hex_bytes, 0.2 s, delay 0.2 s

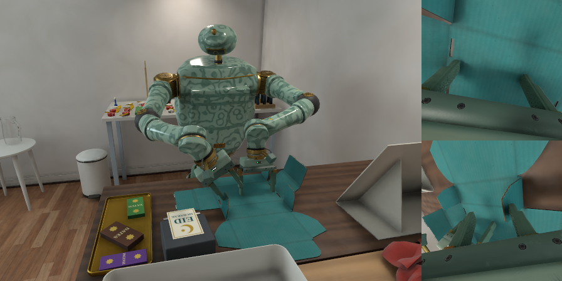R 62 437 754, 55 83 11, -81 56 -18, 58. L 164 502 864, 4 98 -19, -98 0 -20, 106. Base. Camera 518, 0 34 94, 100 0 0

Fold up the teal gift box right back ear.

7FC80D8D58E57F67FA79D80B7FA7E8800800800081800800800
